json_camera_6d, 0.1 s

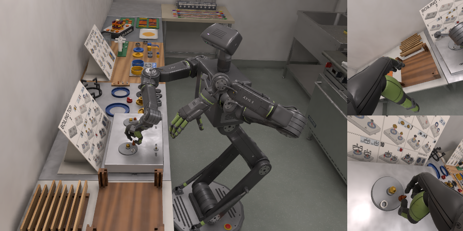R -193 130 1563, -5 83 56, -76 -39 51, 7, tips 17 31 105, 18 62 107, 6 44 67, -10 41 59, -22 41 54. L 50 53 1211, -5 83 55, 95 -12 27, 96, tips 15 12 123, 21 -106 124, 4 -106 125, -13 -107 122, -28 -104 102. Base. Camera 1060, 5 -83 -55
{"right": {"position": [-0.193, 0.130, 1.563], "rotation": [-0.642, 0.397, -0.656, -0.765, -0.392, 0.511], "gripper": 0.007, "thumb": [0.017, 0.031, 0.105], "index": [0.018, 0.062, 0.107], "middle": [0.006, 0.044, 0.067], "ring": [-0.010, 0.041, 0.059], "little": [-0.022, 0.041, 0.054]}, "left": {"position": [0.050, 0.053, 1.211], "rotation": [-0.294, -0.541, 0.788, 0.954, -0.121, 0.273], "gripper": 0.096, "thumb": [0.015, 0.012, 0.123], "index": [0.021, -0.106, 0.124], "middle": [0.004, -0.106, 0.125], "ring": [-0.013, -0.107, 0.122], "little": [-0.028, -0.104, 0.102]}, "base": [0.000, 0.000, 0.000]}

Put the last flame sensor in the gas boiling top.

{"right": {"position": [-0.193, 0.115, 1.557], "rotation": [-0.642, 0.397, -0.656, -0.764, -0.392, 0.512], "gripper": 0.008, "thumb": [0.017, 0.030, 0.105], "index": [0.018, 0.062, 0.107], "middle": [0.006, 0.044, 0.073], "ring": [-0.010, 0.040, 0.064], "little": [-0.022, 0.040, 0.057]}, "left": {"position": [0.050, 0.054, 1.211], "rotation": [-0.294, -0.541, 0.788, 0.954, -0.119, 0.274], "gripper": 0.096, "thumb": [0.015, 0.012, 0.123], "index": [0.021, -0.106, 0.124], "middle": [0.004, -0.106, 0.125], "ring": [-0.013, -0.107, 0.122], "little": [-0.028, -0.104, 0.102]}, "base": [0.000, 0.000, 0.000]}
